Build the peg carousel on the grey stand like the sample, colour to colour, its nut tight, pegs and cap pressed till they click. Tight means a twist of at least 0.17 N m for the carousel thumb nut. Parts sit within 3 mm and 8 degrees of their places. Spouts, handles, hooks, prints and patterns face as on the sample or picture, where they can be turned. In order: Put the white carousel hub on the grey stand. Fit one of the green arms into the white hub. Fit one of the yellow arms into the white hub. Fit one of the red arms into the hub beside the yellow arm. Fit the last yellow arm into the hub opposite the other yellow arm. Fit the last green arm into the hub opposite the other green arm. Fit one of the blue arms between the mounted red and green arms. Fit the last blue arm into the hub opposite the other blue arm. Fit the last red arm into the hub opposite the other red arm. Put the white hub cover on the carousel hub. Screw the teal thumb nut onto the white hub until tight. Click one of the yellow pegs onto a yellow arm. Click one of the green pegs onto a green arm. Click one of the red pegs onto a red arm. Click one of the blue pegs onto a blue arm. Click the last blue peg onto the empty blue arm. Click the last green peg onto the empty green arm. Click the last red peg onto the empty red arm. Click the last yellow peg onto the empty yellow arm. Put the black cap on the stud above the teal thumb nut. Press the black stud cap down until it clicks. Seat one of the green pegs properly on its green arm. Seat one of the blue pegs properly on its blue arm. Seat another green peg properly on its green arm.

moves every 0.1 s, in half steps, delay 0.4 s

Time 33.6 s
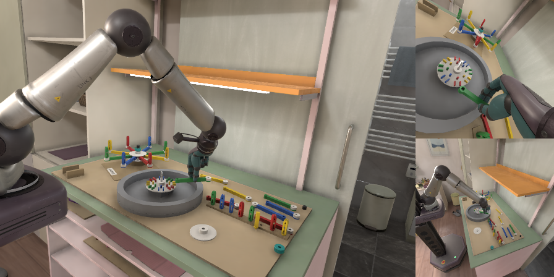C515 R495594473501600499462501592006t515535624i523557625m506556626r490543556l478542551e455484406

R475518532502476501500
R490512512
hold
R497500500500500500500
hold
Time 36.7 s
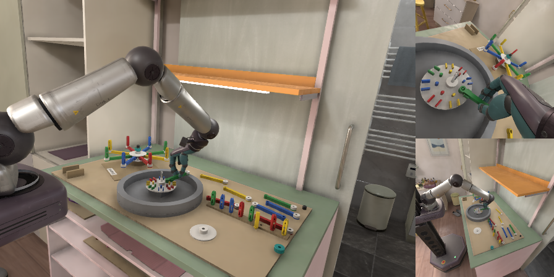C515 R480602496499600501418499558006t515535624i523557625m506556626r490543556l478542551e460501426

Rt500489500i500511500m500513500r500498503l500499502
Rt500492500i500509500m500510500r500497504l501498505
Rt500496500m500506500r500499505l500499504
Rr500499503l500499502
Rr500500502l500500502
Rr500500502
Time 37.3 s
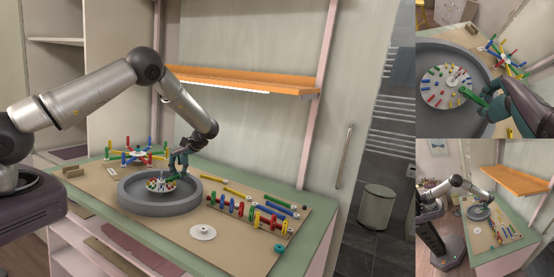C515 R480602496499600501418499558023t515527625i524565626m506566626r490542557l478541552e460501426

R498492499r500500502l500500503
R503484500500502500500r500500502
R513472506500514500500r500500502
R528464516500530500500r500500502l501500501
R552470532500558500500r500500502
R576482547500582500500
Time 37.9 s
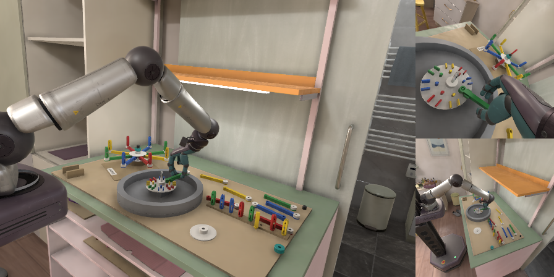C515 R480602496499600501418499558029t515525624i524569626m506569626r490541563l478540558e460501426

R594494557500602500500l500499501
R603500562498610499500
R606508564498616499500
R606520564500616497500
R598540561501608498500
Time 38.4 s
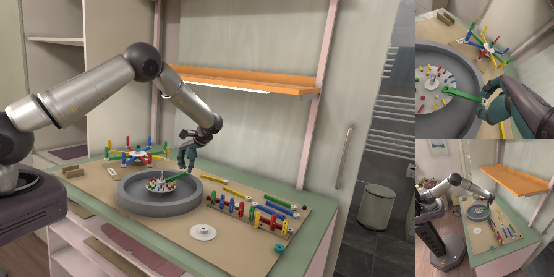C515 R489597501499600501442499582029t515525624i524569626m506569626r490541566l479540559e459499425

R586556553501594498500
R561554539501568498500
R537542524500544497500
R516522512
hold
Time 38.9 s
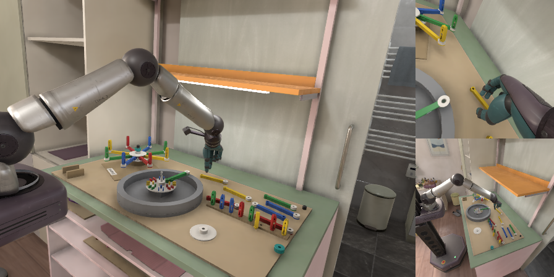C515 R511601514499600500518500598029t515525624i523569626m506569626r490541566l478539560e455502433

hold
R498500499
R498500499501500498500
hold
hold
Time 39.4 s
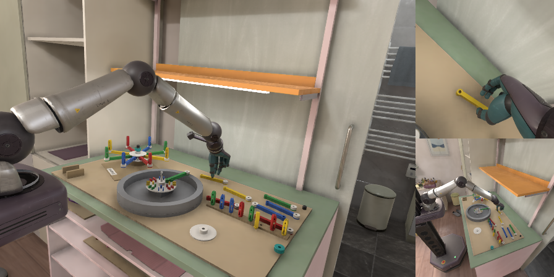C515 R518608519500600500543500590029t515525624i524569626m506569626r490541566l478539560e452510443

hold
R501510498t500505500i500495500m500494500
R501520498499502502500e500520513
R501526498t500505500i500494500m500494500e501524514
R500524500t500505500i500494500m500494500e501522511
R498514499t500504500i500494500m500494500e502514504
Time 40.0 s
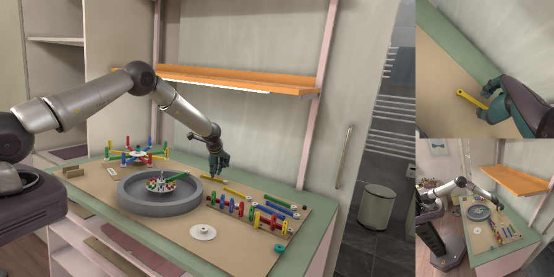C515 R518608519500600500543499590028t515525624i524569626m506569626r490541566l478539560e452510442

R500508497t500504500i500494500m500494500
R500502497t500505500i500494500m500494500
Rt500503500i500494500m500499500
Rt500504499i500498499m500497498l501500499
Rt501510496i499496497m499495496r500500498l501501498
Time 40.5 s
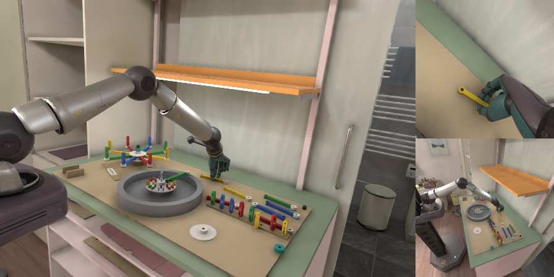C515 R518613519500600500544500590011t515533625i524559626m506559626r490541566l478539560e452513444

Rt501516494i498493496m499492496r500500497l501500497
Rt501516494l501500497
R498492499r500500497l501500497
R498482499r500500497
R492454491501496498500m500492496l500500498
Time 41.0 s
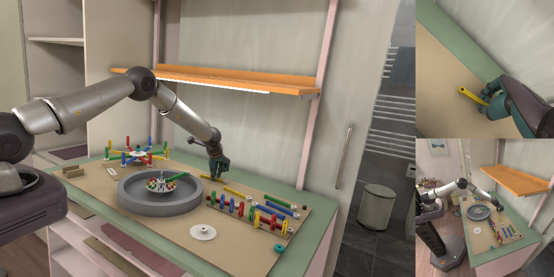C515 R518613519500600500544500590007t515535624i524557625m506557625r490541565l479539559e452514444

R480420475500488500500r500500497l500500498
R460400445500476500500
R434402411500462500500r500501497l500501498
R412428382500448500500
R396458366500440500500e506404379
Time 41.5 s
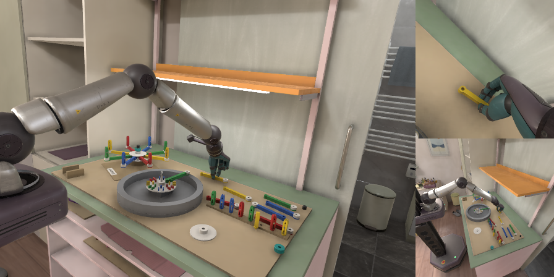C515 R517609518500600500543500590006t515535624i524557625m507557625r490540561l479539555e452512444

R395486365499438502500m499492497r499501498l500501499
R401504373499442502500
R418516396499452502500
R443522428499466502500r500501499l500501499
R467522459499480502500
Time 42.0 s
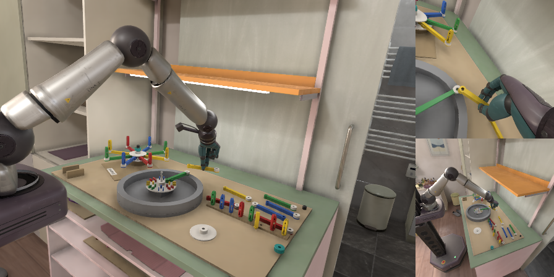C515 R503594498501600500514500599006t515535624i524557625m507556625r490541558l479540553e451490425

hold
hold
hold
hold
hold
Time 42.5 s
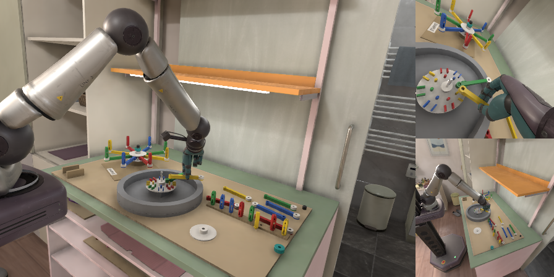C515 R489597481501600499486501599006t515535624i524557625m507556626r490542556l478542551e453483410

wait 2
R497504497503498500500
R498508496506496500500
R498510496
R498510496504498498500
R497512497
R497514497
R498516499
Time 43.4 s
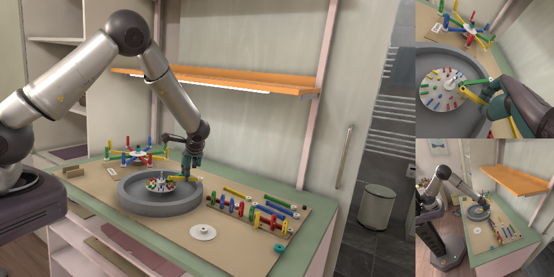C515 R489598481500600500484500599006t515535624i524557625m507556626r490543556l478542551e454484409

R498516499
hold
hold
R498500499
hold
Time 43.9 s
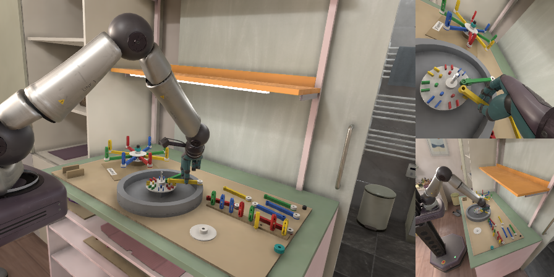C515 R489601481501600502484498599006t515535624i524557625m507557626r490543556l478542551e457486407

hold
Rt501507498i499496499m499496498
Rt500501500i500500501m500499500
Rt500498500i500502500m500502500
Rt500496500i500504500m500504500
Rt500490499i500511499m500513499r500499502l500499501
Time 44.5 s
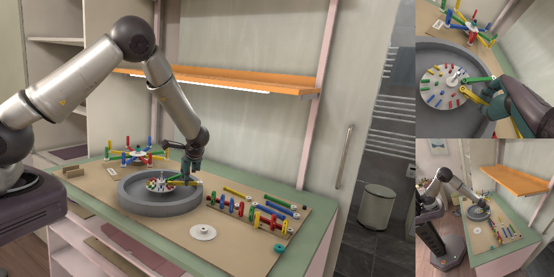C515 R489602481501600502484498599006t515535624i524557625m507556626r490543556l478542551e457487408

Rt500490500r500497503l500500503
Rt500495500i500507500m500508500r500498506l500499503
Rm500501500r500499504l501498506
R498496499r500500503
R498490499r500500502l500500503
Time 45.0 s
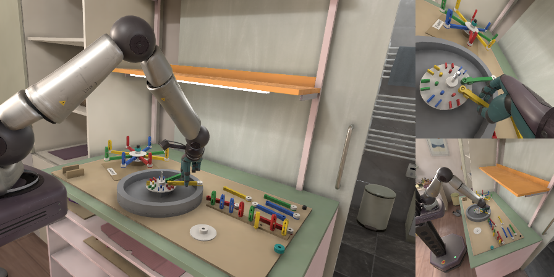C515 R489603481501600502484498599021t515528624i524564625m507565625r490542557l478541551e457487408

R505474497500502500500r500500502l500500502
R518450492499508502500r500500502
R547440482497520500500r500500502
R583448471493534499500r500500502l501500501
R616470460489546501500r500500502
